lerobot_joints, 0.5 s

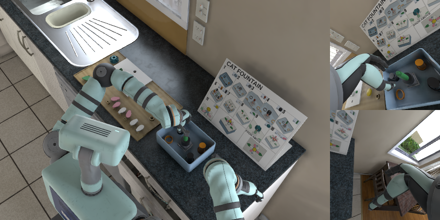R joints 153 105 -104 129 -145 144 -144, 365 -363 284, 0 1 -100, 64 -77 0, 81, tips 13 -10 103, 18 89 104, 3 90 105. L joints 123 40 -87 104 112 -105 136, 496 -3 168, 1 0 -100, -97 -22 0, 41, tips 13 -13 104, 20 -66 105, 6 -67 106. Torso joints 211. Base. Camera -83 -455 1269, 43 41 -80, 69 -72 0
{"right_j1.pos": 153.3, "right_j2.pos": 105.0, "right_j3.pos": -104.3, "right_j4.pos": 129.0, "right_j5.pos": -145.4, "right_j6.pos": 144.0, "right_j7.pos": -143.8, "right_grip.pos": 100, "right_thumb_x.pos": 12.6, "right_thumb_y.pos": -10.3, "right_thumb_z.pos": 103.3, "right_index_x.pos": 17.8, "right_index_y.pos": 89.0, "right_index_z.pos": 104.3, "right_middle_x.pos": 3.4, "right_middle_y.pos": 89.6, "right_middle_z.pos": 105.3, "left_j1.pos": 122.6, "left_j2.pos": 40.1, "left_j3.pos": -86.5, "left_j4.pos": 103.8, "left_j5.pos": 111.7, "left_j6.pos": -105.1, "left_j7.pos": 136.4, "left_grip.pos": 51, "left_thumb_x.pos": 12.7, "left_thumb_y.pos": -12.6, "left_thumb_z.pos": 104.5, "left_index_x.pos": 20.4, "left_index_y.pos": -65.8, "left_index_z.pos": 105.2, "left_middle_x.pos": 5.6, "left_middle_y.pos": -66.5, "left_middle_z.pos": 105.6, "t1.pos": 211.1, "forward.pos": 0.0, "left.pos": 0.0, "turn_left.pos": 0.0}

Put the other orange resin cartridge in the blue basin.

{"right_j1.pos": 153.3, "right_j2.pos": 105.2, "right_j3.pos": -104.4, "right_j4.pos": 129.0, "right_j5.pos": -145.5, "right_j6.pos": 144.1, "right_j7.pos": -144.0, "right_grip.pos": 100, "right_thumb_x.pos": 12.6, "right_thumb_y.pos": -10.3, "right_thumb_z.pos": 103.3, "right_index_x.pos": 17.8, "right_index_y.pos": 89.0, "right_index_z.pos": 104.3, "right_middle_x.pos": 3.4, "right_middle_y.pos": 89.6, "right_middle_z.pos": 105.3, "left_j1.pos": 103.7, "left_j2.pos": 61.4, "left_j3.pos": -76.6, "left_j4.pos": 110.3, "left_j5.pos": 95.5, "left_j6.pos": -88.4, "left_j7.pos": 97.7, "left_grip.pos": 51, "left_thumb_x.pos": 12.8, "left_thumb_y.pos": -12.9, "left_thumb_z.pos": 104.5, "left_index_x.pos": 20.3, "left_index_y.pos": -65.5, "left_index_z.pos": 105.2, "left_middle_x.pos": 5.6, "left_middle_y.pos": -66.6, "left_middle_z.pos": 105.6, "t1.pos": 211.1, "forward.pos": -0.1, "left.pos": 0.1, "turn_left.pos": 0.0}
